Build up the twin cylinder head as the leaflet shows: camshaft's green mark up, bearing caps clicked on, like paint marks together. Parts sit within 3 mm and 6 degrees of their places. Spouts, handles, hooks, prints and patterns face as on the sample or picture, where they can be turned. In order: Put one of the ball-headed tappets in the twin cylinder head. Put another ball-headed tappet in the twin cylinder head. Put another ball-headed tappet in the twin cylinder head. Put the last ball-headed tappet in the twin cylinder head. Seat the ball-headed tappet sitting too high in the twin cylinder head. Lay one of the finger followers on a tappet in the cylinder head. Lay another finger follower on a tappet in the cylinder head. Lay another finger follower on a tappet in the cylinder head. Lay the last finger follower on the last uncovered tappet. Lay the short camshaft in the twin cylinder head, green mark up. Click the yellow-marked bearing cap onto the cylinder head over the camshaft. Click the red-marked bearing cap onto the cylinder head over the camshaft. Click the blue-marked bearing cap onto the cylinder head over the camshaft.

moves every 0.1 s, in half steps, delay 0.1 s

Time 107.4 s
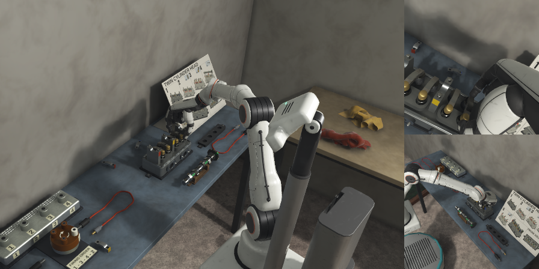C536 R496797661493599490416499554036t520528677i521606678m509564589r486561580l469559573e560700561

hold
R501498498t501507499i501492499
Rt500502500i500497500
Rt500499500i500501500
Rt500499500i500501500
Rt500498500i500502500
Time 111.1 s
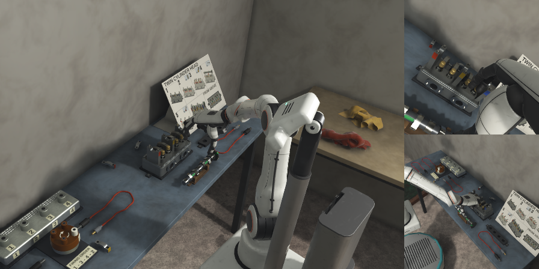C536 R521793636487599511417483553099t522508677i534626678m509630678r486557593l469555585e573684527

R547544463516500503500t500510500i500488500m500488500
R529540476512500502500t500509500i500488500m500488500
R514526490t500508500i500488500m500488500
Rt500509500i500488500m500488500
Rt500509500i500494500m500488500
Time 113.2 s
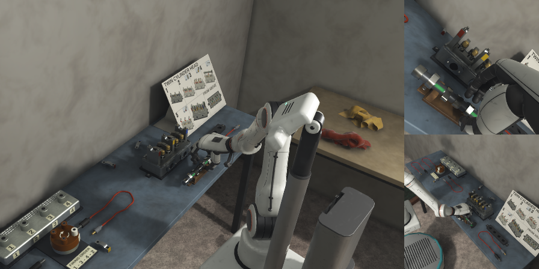C536 R525816630485596524416475549037t522537677i534596678m509596678r486557594l470555585e573686533

Rt500504500i500495500m500496500
Ri500495500m500501500
Rt500504500i500495500m500501500
Rt500504500i500495500
Rt499504500i500495500
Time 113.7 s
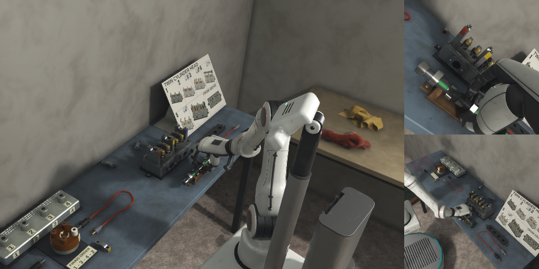C536 R525817630484596524416474548027t522543676i534588678m509595677r486557594l470555585e572686536

R500500500t499500500i500499500
Rt501512497i499494498m500494499r500500498l500501498
Rt502525491i498488495m499488496r500500496l501500496
Rt504535486i497482493m499483493r500500496l501501496
Rm499484494r500500496l501501496
Rt504534487r500500496l501501496
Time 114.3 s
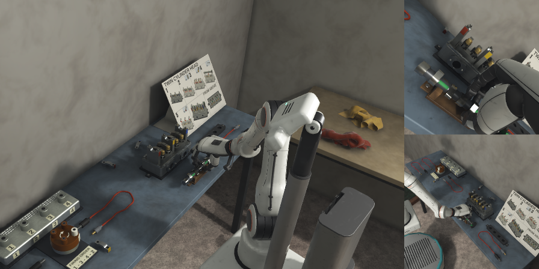C536 R525818630484596524416474548021t522546676i534585677m509593677r486557590l470556581e572686536

Ri497482494m499487496r500500496
Rr499501496l500501497
Rr499501496l500501497
R501486503
R501464503r500501496l500501497
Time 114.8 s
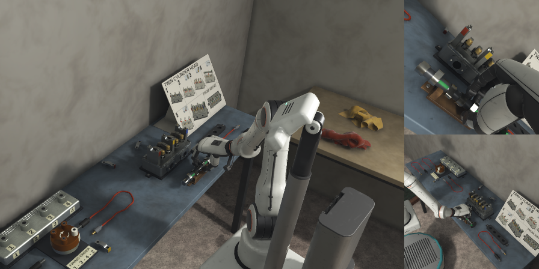C536 R525818629484596524416474548020t522547676i534585678m509591676r486558584l470558576e572686536

R498434506499502497500
R490404509496502494500
R473388516493500491500r500502498l500501499
R457398527492500487500
R442412537491500484500
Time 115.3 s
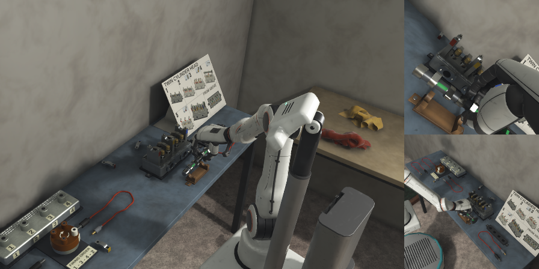C536 R522802631489597521415480549019t521547676i534585678m509590676r486559580l469559573e573684525

R434422543490500486500
R430430543490500486500
R429436545492500487500
R426440548492500487500
R425444550492500487500
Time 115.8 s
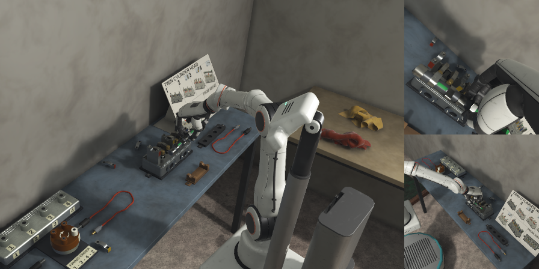C536 R506785642504599511413498550019t521547676i534585678m509590676r486560579l469560572e567685532

R434460543493500489500
R448482533496500492500
R467494520499500496500
R487494508
hold
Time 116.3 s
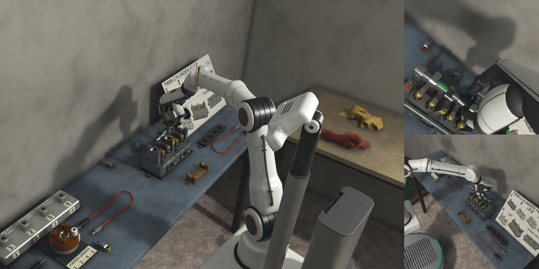C536 R490780652516599504414512550019t521548676i534585678m509591677r486560579l469560572e557692546

hold
hold
hold
R501488498499500502500
hold
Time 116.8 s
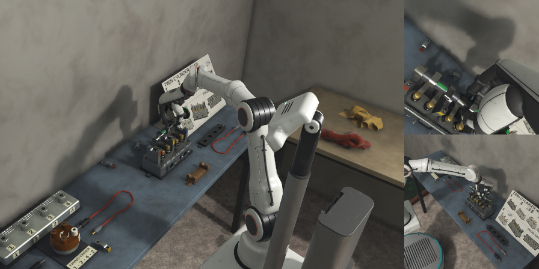C536 R490780652515599505414510550019t521547676i534585678m509591677r486560579l469560572e557692546

R501488496
hold
hold
hold
R503508499497504501500
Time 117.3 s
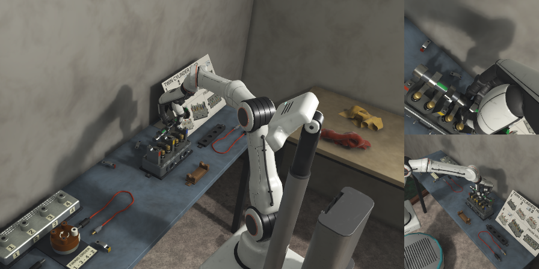C536 R490779652515599505414510550019t521547676i534585678m509591677r486560579l469560572e557692546

R504528499495508502500
R504536499494506504500m500486494r499501500
R503526499497504503500
R501514498
R499510496
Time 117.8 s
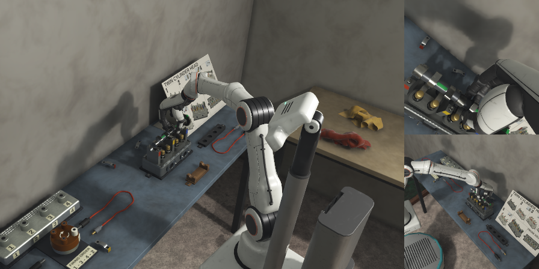C536 R491788652513599501416511553019t521547676i534585678m509591677r486561579l469560572e557693549

R499506496
R498502493
R498502495
R499504496
R501506496
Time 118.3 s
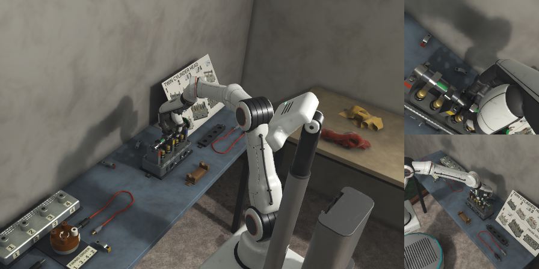C536 R490792652513599502416510553019t521547676i534585678m509590677r485561580l469560572e556694549

R501508496
hold
R501502496498500499500
hold
hold
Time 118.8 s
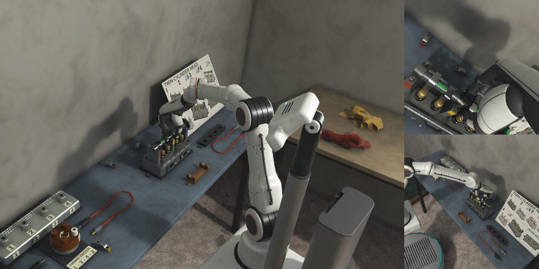C536 R490793652512599501416510554019t521547676i534585678m509590676r485561580l469560572e556694550

R501506496t502517495i498491497m499493498
R501504496500500500500t501500500i500500501m500499500
R503498497503498510500t500499500i500501500m500501500
R507494498503498520500t500499500i500502500m500502500
R510488497505500527500t500499499i500503499
R509482499505500527500t500502500i500496499m500500501r500496514l501496512
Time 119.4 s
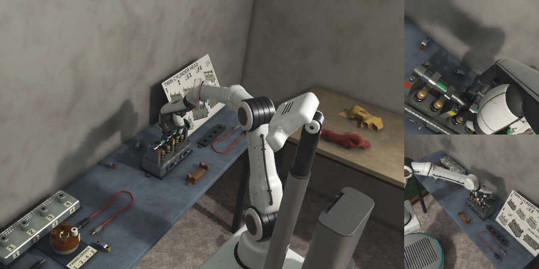C536 R490793652505600502415503553023t521545676i534587679m509592677r485561580l469560572e558693549

R506486500504500518500t501509498i499491498m500497500r500497511l501496510
Rt501515497i499489498m500494499r500499504l501499503
Rt501512497m500496498r500501496l501501496
Rt501513496i498490497
Rt501515496m500496499r500501496l501501497
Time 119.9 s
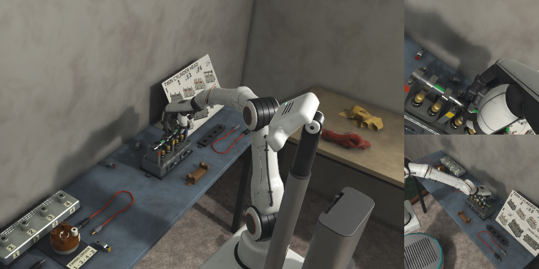C536 R490791652491599505416490553021t522546676i535587679m509590677r486558587l469557579e561692547

Rt501517495i498489496m499496498r500501496l501501497
Rt502518495i498488496m499495498r500501496l500501497
R500500500499500497500r500501496l500501497
R497498501493498489500m500496499
R495498502488498481500
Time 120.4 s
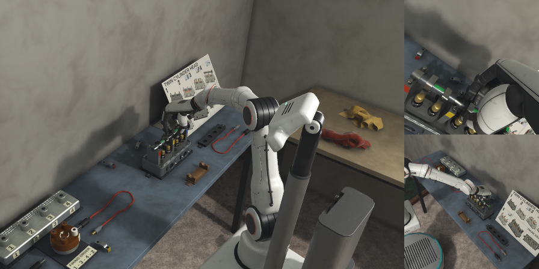C536 R491791652492600505416491554021t522546676i535586679m508590676r486559582l469558574e561692547

R493500502485500476500r499502499l500501499
R493500502485500476500
R495500502485500476500
R495500502485498476500
R495502502485498476500
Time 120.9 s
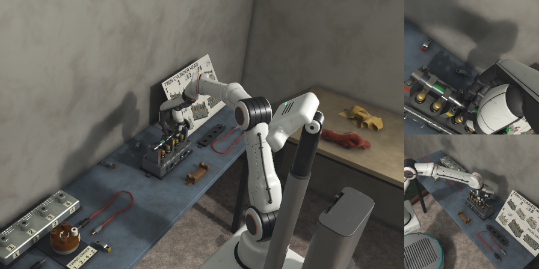C536 R490791653512599492417515553021t522546676i535586679m508590677r485561580l469560572e555697554

R496502501486500478500
R498500499491500484500
R501500498
hold
hold
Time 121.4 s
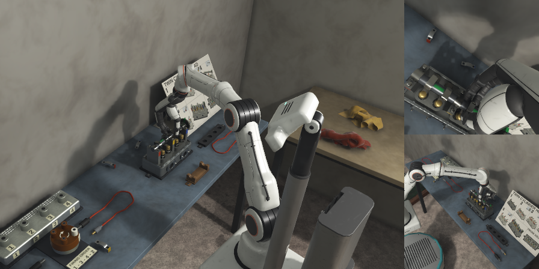C536 R490791653528594482420533551020t522546676i535586679m508590677r485561580l469560572e549704561

R503498497t500509497i499494498m500498499
R503496499t500499500i500499500m500499500
Ri500501500m500501500
Rt500498500i500501500m500501500
Rt500498500i500502500m500502500
Rt500497500i500502500m500503500
R501498498t500495500i499509499m500507500r500497504l501497503
Rt500495500i499509499r501496505l500498504
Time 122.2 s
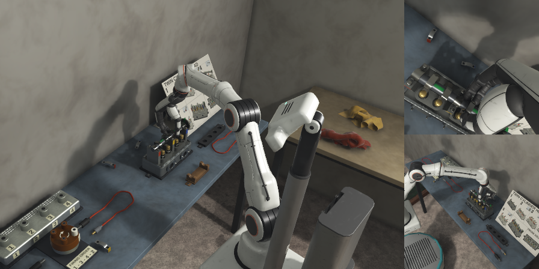C536 R490791653528594482420533551028t522542676i535590679m509593677r485561580l469559572e549704562

Ri499507499m500502501r500498509l501497508
Ri499500500m500498501r500499507l501500505
R501494496t500501500i500497500m500499501r500500508l501499508
R501468496i500501500l501499505
R501440498t500504500i500500499m500500499l501500502
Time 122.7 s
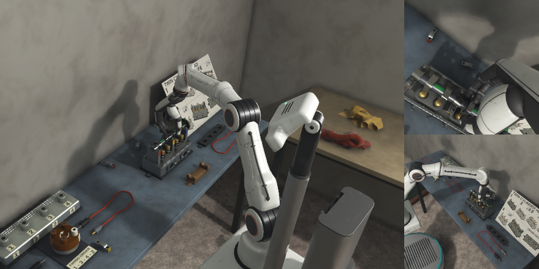C536 R490790653528594482420533550036t522539676i534596678m509597678r486557592l469556583e549704561

R501414498501500503500t500495500i500508500m500507500l501500500
R499404496t499478501i500520501m500520501
R500398494t500467501i500528501m500527501l500500501
R498402489500500500500t500473500i500522500m500522500l500500501
R495408479
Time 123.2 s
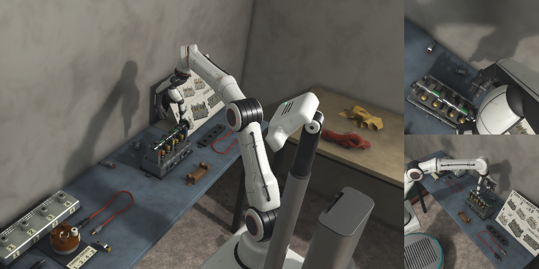C536 R490766652526595483420531551085t521514678i534621679m509620679r486557593l470556584e550702559

R490420467499500502500
R483462452501500503500
R481508440
R479552438500498500500
R483574447
